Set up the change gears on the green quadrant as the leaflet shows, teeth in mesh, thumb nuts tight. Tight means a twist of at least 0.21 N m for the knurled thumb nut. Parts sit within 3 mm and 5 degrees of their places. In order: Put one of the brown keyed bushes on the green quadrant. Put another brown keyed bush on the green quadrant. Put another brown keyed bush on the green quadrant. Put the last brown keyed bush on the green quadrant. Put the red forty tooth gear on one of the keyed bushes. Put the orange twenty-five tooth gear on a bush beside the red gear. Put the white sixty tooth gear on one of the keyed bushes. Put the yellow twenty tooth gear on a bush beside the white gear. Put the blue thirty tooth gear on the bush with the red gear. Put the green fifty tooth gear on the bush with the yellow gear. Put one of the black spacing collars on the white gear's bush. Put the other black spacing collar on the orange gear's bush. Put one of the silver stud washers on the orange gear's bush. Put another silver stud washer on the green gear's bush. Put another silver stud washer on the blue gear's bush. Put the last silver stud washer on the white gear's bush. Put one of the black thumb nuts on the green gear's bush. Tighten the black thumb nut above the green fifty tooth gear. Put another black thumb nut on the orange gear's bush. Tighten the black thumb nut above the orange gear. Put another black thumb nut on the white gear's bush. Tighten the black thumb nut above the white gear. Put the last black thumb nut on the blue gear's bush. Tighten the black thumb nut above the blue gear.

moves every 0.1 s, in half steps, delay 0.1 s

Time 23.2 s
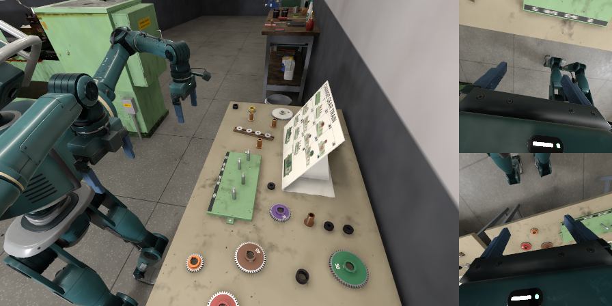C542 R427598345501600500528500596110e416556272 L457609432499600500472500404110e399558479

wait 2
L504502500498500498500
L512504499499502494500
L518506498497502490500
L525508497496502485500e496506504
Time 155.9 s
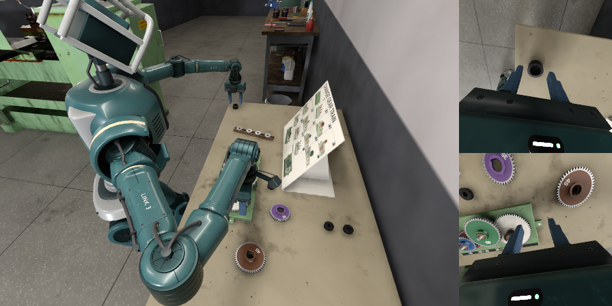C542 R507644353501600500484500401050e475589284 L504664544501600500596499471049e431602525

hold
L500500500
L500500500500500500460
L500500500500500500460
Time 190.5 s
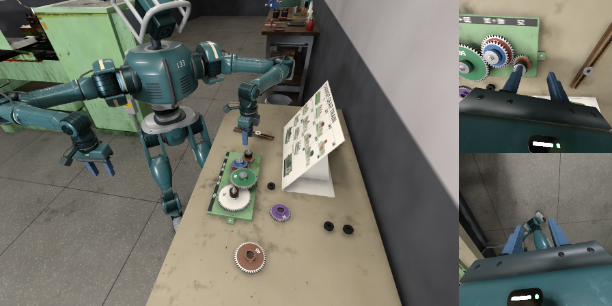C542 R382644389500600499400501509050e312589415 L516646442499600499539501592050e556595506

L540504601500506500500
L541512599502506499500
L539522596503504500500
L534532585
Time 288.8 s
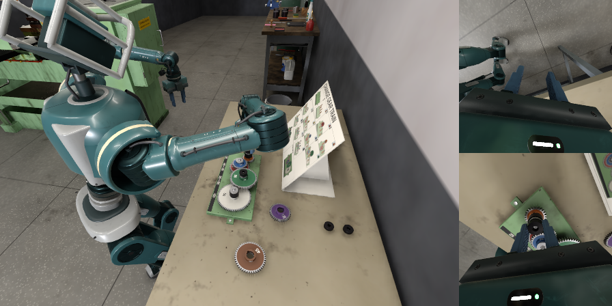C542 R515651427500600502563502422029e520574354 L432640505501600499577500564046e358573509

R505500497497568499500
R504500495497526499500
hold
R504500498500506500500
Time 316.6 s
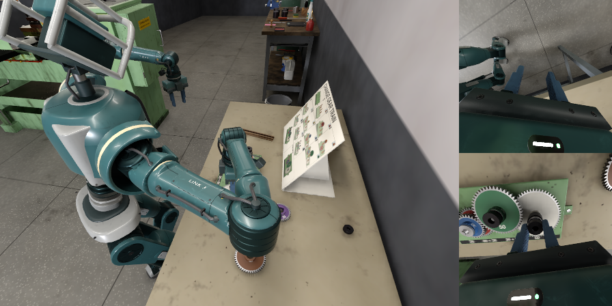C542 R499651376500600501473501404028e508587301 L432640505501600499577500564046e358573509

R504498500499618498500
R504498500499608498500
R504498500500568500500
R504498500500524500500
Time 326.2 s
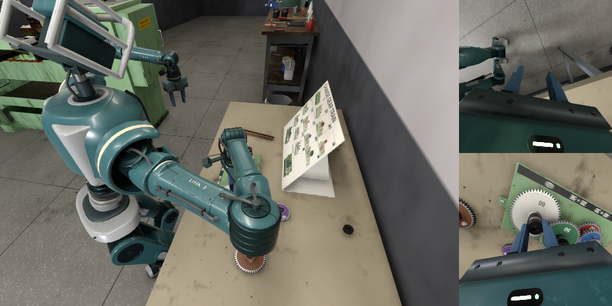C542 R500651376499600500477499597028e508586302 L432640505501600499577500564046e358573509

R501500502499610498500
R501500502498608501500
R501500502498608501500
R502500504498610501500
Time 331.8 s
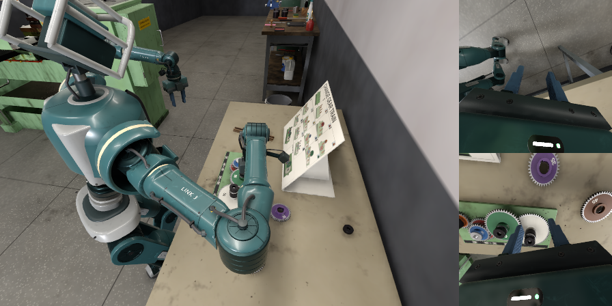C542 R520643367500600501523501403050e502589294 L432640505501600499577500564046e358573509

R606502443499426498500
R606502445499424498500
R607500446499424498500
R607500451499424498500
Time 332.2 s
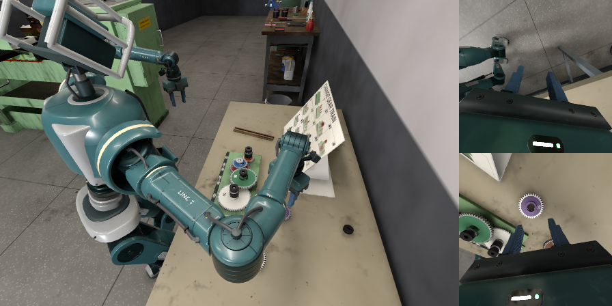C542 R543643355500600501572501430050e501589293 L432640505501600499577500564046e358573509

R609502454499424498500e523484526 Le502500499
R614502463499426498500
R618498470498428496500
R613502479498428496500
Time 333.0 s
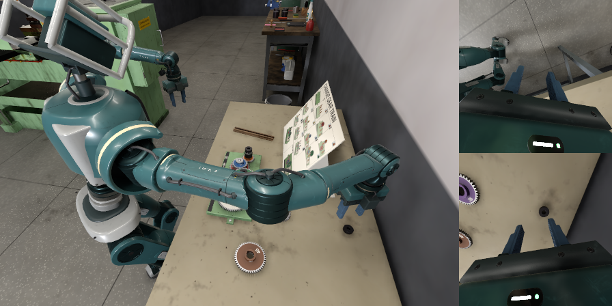C542 R587649344500600501598500519050e517586319 L432640505501600499577500564046e358573509

R522540500499494498500
R508520503
hold
hold
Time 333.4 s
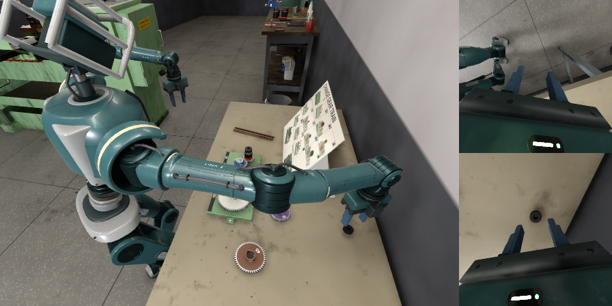C542 R590655344500600501598500522050e519589323 L432640505501600499577500564046e358573508

R502500499
hold
hold
R500516500500504500500
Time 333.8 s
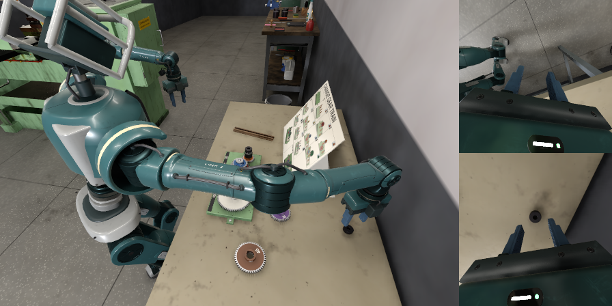C542 R590655344501600501598499522050e519589323 L432640505501600499577500564046e358573509

R500534500500508500500
R500550500500512500500
R502556499502512499500
R502544499
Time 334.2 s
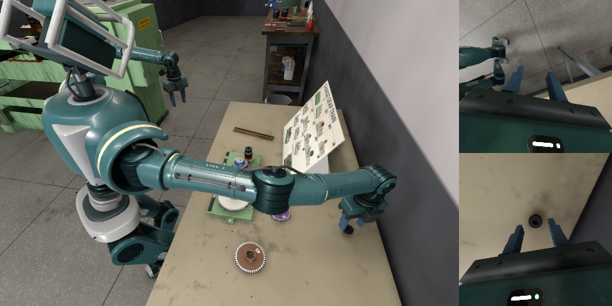C542 R590664344501600501599499514050e519594325 L432640505501600499577500564046e358573509

R500526500500502500500
R500512500
hold
hold
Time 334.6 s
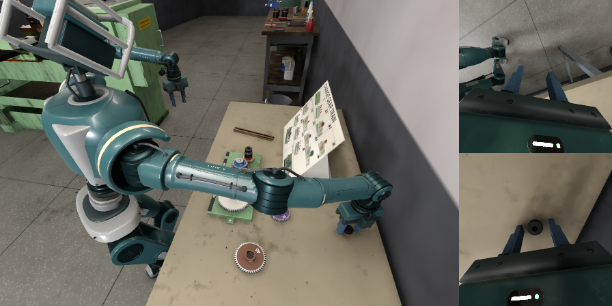C542 R591668344501600501599499513050e519595326 L432640505501600499577500564046e358573509

R500498500500500500460
R500498500500500500460
R500500500500500500460
R500500500500500500463
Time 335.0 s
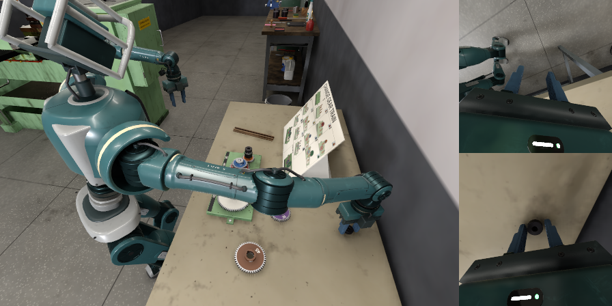C542 R591668344501600501599499513028e519595326 L432640505501600499577500564046e358573509

hold
hold
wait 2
R500480500
R500452500
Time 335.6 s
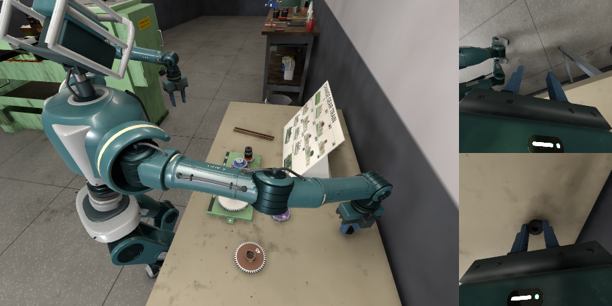C542 R591666344501600501599499513028e519595326 L432640505501600499577500564046e358573509

R497420499500498500500
R489400501500494500500
R463410503500478500500e478452444
R436438506500460500500e467466424
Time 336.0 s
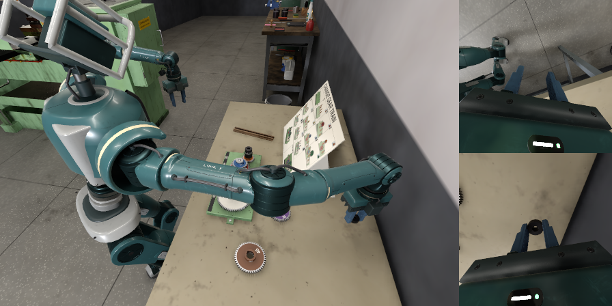C542 R587647345501600501598498521028e516585317 L432640505501600499577500564046e358573509

R411470519501442502500e461490421
R397490536499428503500e462508432
R395500554499422503500e471510452
R402500567501420502500
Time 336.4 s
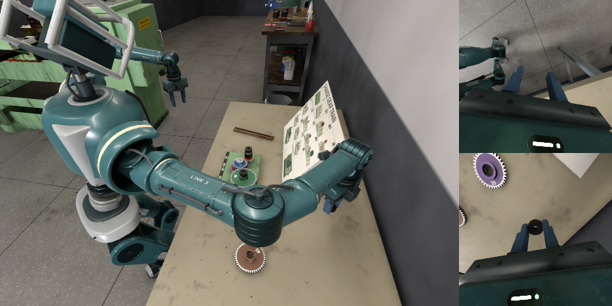C542 R566643352501600501575498566028e508585303 L432640505501600499577500564046e358573509

R406500576501420502500
R412502582499420503500
R415502587499420503500
R416502591501422502500
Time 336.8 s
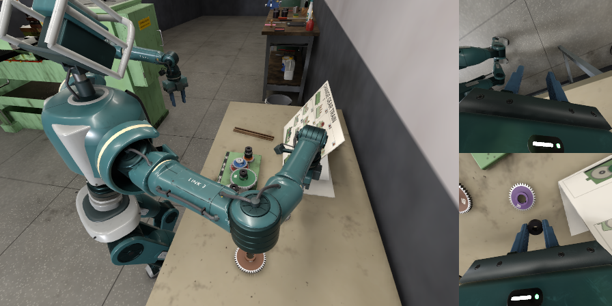C542 R547643369501600501524499597028e509585304 L432640505501600499577500564046e358572509

R418502590501424502500e524484542
R421500591500424500500e528480553
R422500592500424500500e530480566
R421500591501424502500e528482576
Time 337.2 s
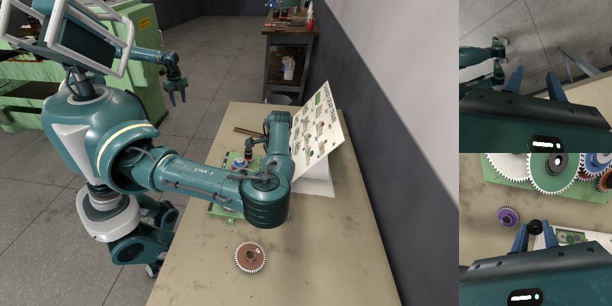C542 R529644389501600500467500594028e515581316 L432640505501600499577500564046e358572509

R422500588501422502500e525484579
R423500581500424500500e521486584
R427504572500430500500e516490575
R437510560501440502500e511498569
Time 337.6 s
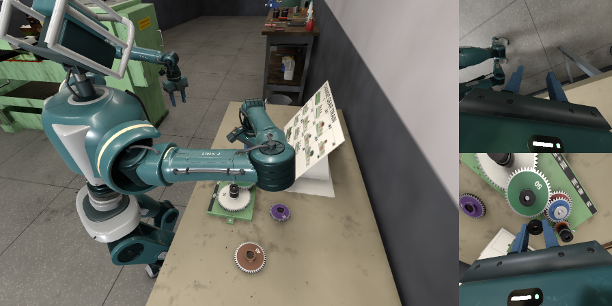C542 R512644407501600500421501561028e520578333 L432640505501600499577500564046e358572509

R456514541501462502500e507504548
R475516522501486502500e503504528
R489510508
R498502501500500500500
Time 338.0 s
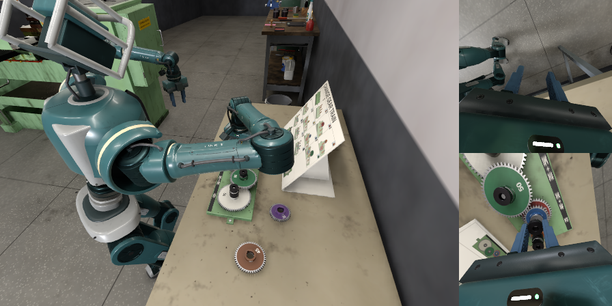C542 R506647413500600501411500546028e521579341 L432640505501600499577500564046e358573509

hold
hold
hold
R501510502
R499518503
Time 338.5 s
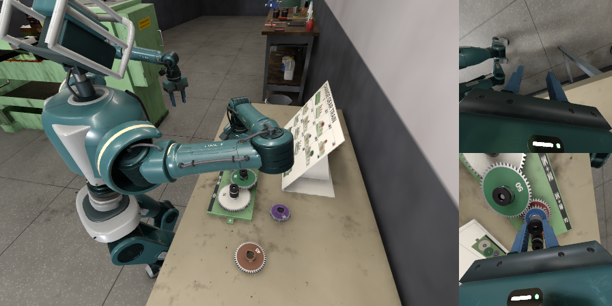C542 R506648413500600500411500546028e521579341 L432640505501600499577500564046e358573509

R499518503
R501512502
R500506500
hold
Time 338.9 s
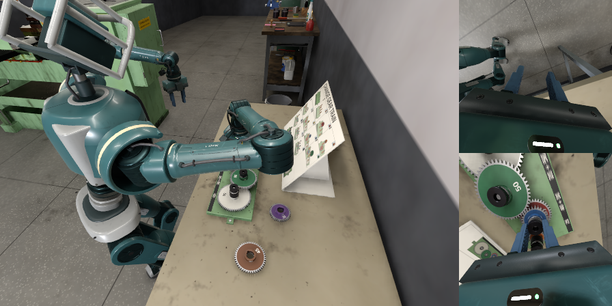C542 R506650414500600500411500546028e521580342 L432639505501600499577500564046e358573508

hold
R500504500499548498500
R500504500499598498500
R500504500500614500500e499494503
R500504500500616500500
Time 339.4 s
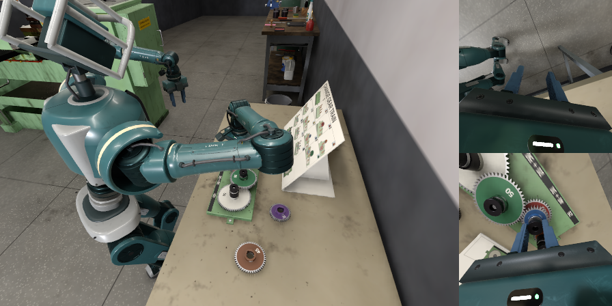C542 R506650414501600500441500581028e521580342 L432640505501600499577500564046e358573509

R500504500500618500500
R500504500500618500500
R500504500500616500500e499496503
R500504500500616500500
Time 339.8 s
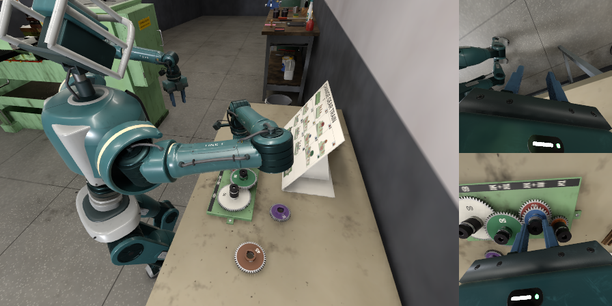C542 R506650414500600500524500597028e521579342 L432640505501600499577500564046e358572509

R500504500500618500500
R500502500500618500500e498494505
R500502500500616500500
R500502500500616500500
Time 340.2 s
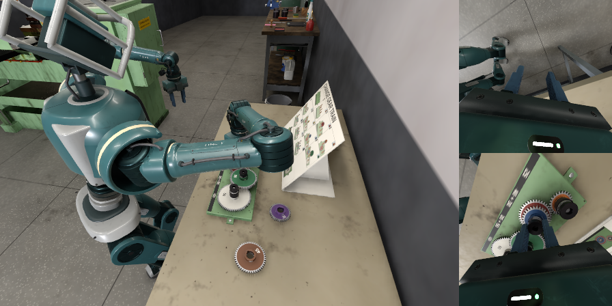C542 R506650413500600500590500543028e521578342 L432640505501600499577500564046e358572509

R501502502500616500500e499496503
R501502502498616501500
R501502502500616500500
R501502502500616500500e499492498
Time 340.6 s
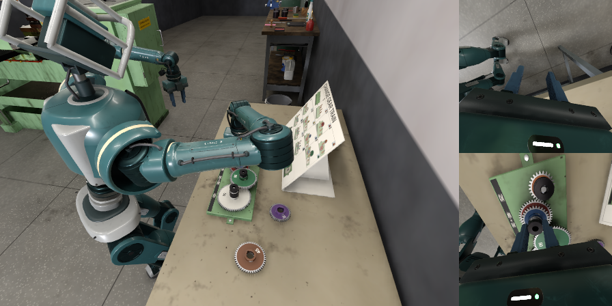C542 R506650413500600500591500458028e521577342 L432640505501600499577500564046e358572509

R501502502500616500500
R501502502500616500500
R501502502500616500500e499494503
R503502501500614500500
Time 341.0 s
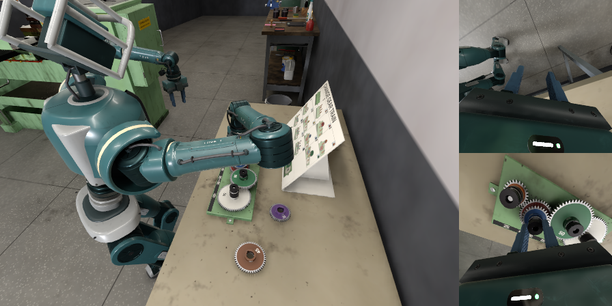C542 R505650414500600501525501403028e521576343 L432640505501600499577500564046e358572509

R503502501500614500500
R503502501500616500500e498492501
R502502499500616500500
R502502499500608500500
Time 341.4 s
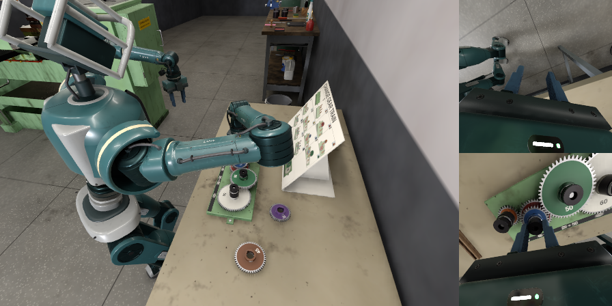C542 R506650414500600501442501419028e520574343 L432640505501600499577500564046e358573508

R502502499500566500500
R502502499500524500500
hold
hold
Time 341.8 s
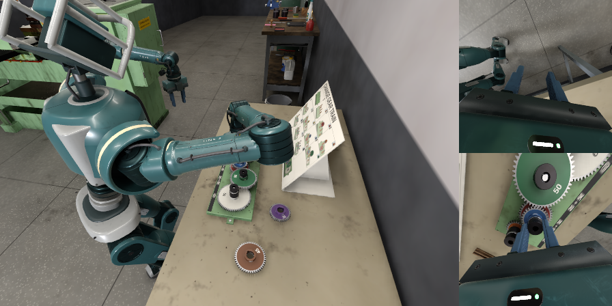C542 R506650414500600501414501449028e520574343 L432640505501600499577500564046e358573508

R502502499500450500510e499498503
R502502499500400500508
R500500500500384500500
R500500500501384497500
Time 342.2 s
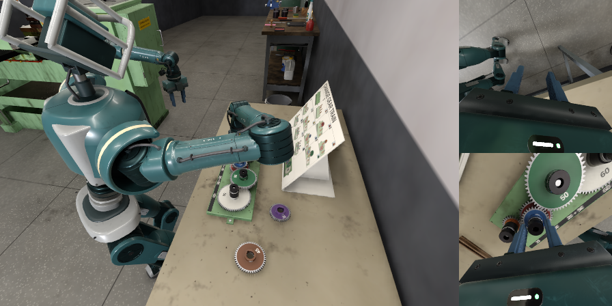C542 R506651414500600501447501415036e520575343 L432640505501600499577500564046e358573508

R500500500501384497500e500502500
R500500500500384500500
R498500501500384500500
R500500500500384500500e501500497
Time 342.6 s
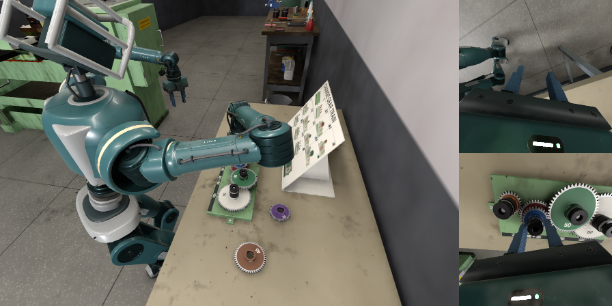C542 R506651414500600501532501405036e521576342 L432640505501600499577500564046e358573508

R500500500500382500500
R500500500502382499500
R500500500502384499500
R500500500499384498500
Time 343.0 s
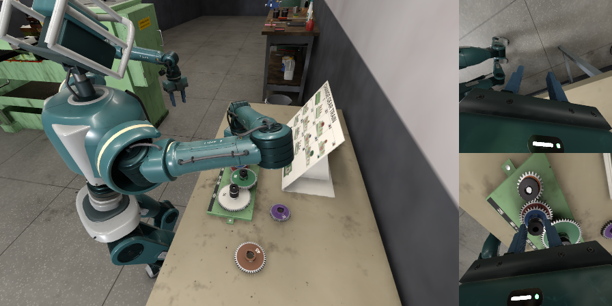C542 R506651414500600501594500466036e521578342 L432640505501600499577500564046e358572509

R501500502499384498500e501500502
R500500500500384500500
R500500500502384499500
R500500500502384499500e500502496
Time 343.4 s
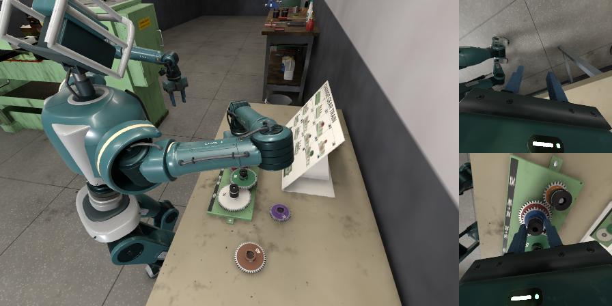C542 R506651414500600501586499551036e521579342 L432640505501600499577500564046e358572509

R500500500500384500500
R500500500499384498500
R500500500499384498500e501504502
R500500500500384500500
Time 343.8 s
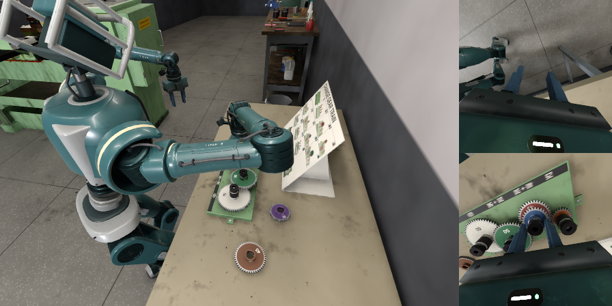C542 R506651414501600501515499599036e521579342 L432640505501600499577500564046e358572509

R500500500500384500500e500500500
R500500500500384500500
R500500500500382500500
R500502500500382500500e501502497
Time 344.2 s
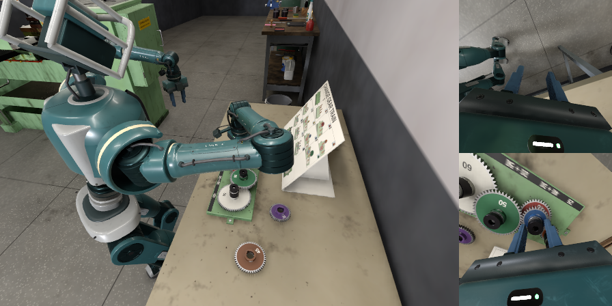C542 R506650414500600501433499574036e521580341 L432640505501600499577500564046e358572509

R500502500501384497500
R500500500501400497464
R502500499500482500500
R502500499500570500500e499496503
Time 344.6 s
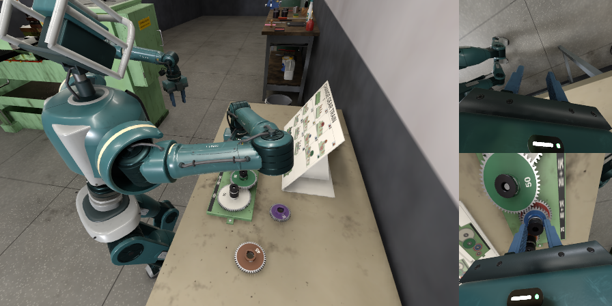C542 R506651414500600501400500510029e521581341 L432640505501600499577500564046e358573509

R502500499498610501500
R502500499499618503500
R502500499501618502500e498494501
R502500499500618500500
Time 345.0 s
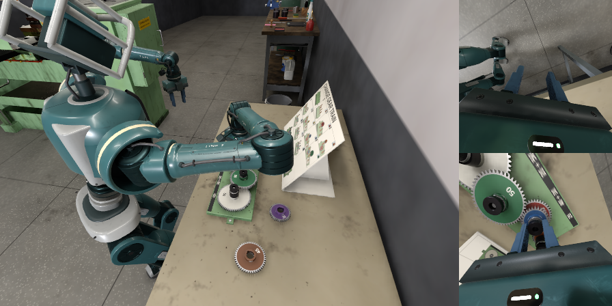C542 R506651414500600501438499578028e521580342 L432640505501600499577500564046e358572509

R500500500500618500500
R500500500500616500500e499496503
R500500500501616502500
R502500499501616502500
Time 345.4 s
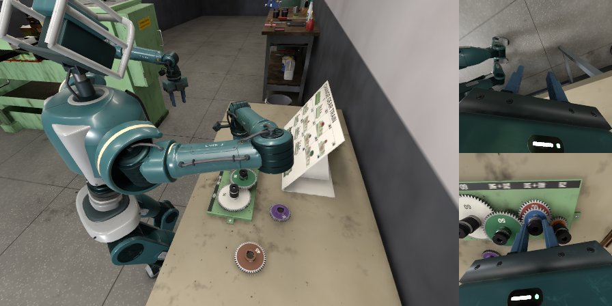C542 R506651414500600501521499598028e521579342 L432640505501600499577500564046e358572509

R502500499500616500500e499496503
R502500499500618500500
R502500499500618500500e498490501
R502500499498616501500
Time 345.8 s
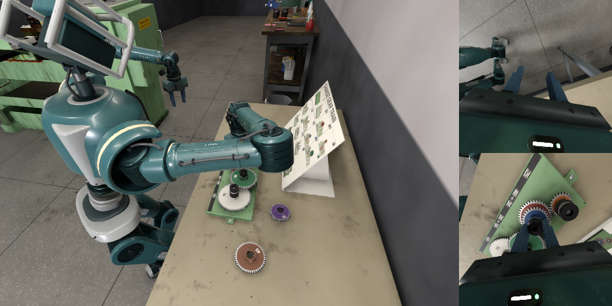C542 R506651414500600502589499545028e521578342 L432640505501600499577500564046e358573509

R502500499499616503500
R503498501501616502500
R503498501500616500500e499492503
R503498501500616500500
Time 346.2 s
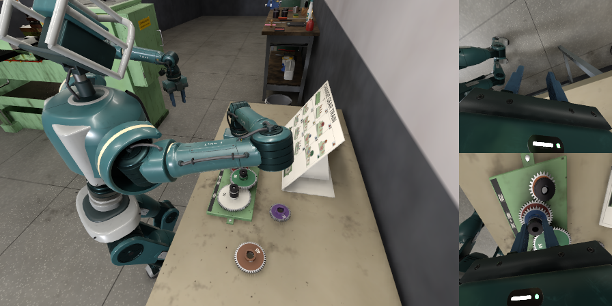C542 R506651414500600501591500459028e521577342 L432640505501600499577500564046e358573508

R503498501500616500500
R502498499500616500500e498492501
R502498499501616502500
R502498499501618502500
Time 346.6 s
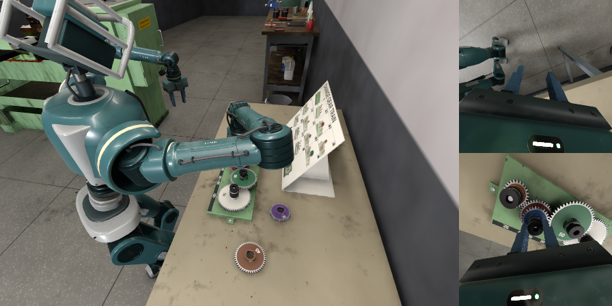C542 R506651414501600501527501404028e521576342 L432640505501600499577500564046e358573508

R502498499500618500500e498488501
R502498499500616500500
R502498499500616500500
R502498499498608501500
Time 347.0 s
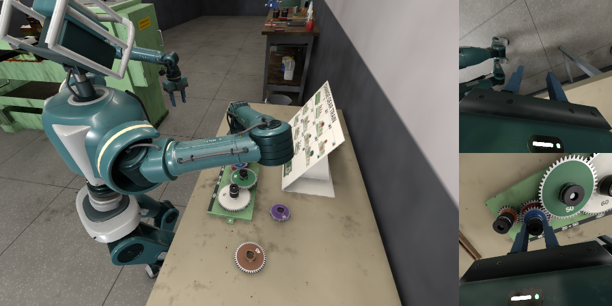C542 R506651414500600501442501418028e520575343 L432640505501600499577500564046e358573508

R502498499498568501500
R502498499500524500500
hold
hold
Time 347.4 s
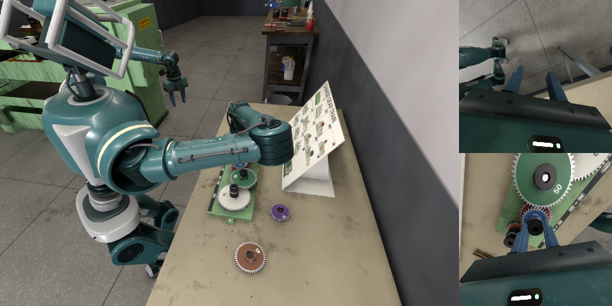C542 R506651414500600501414501449028e520575343 L432640505501600499577500564046e358573508

R502498499500450500510e499492498
R502498499500400500508
R502498499499384498500
R500500500499384498500
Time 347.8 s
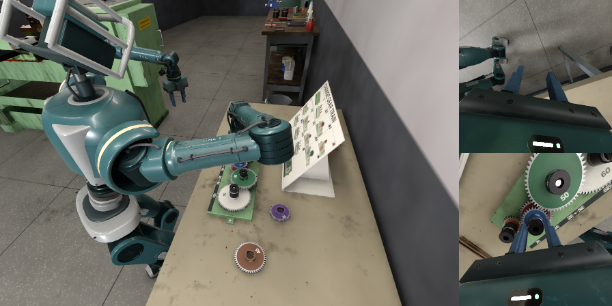C542 R506651414500600501447501415036e520575343 L432640505501600499577500564046e358573509

R500500500500384500500
R500500500500382500500e501502497
R500500500502382499500
R498500501502384499500
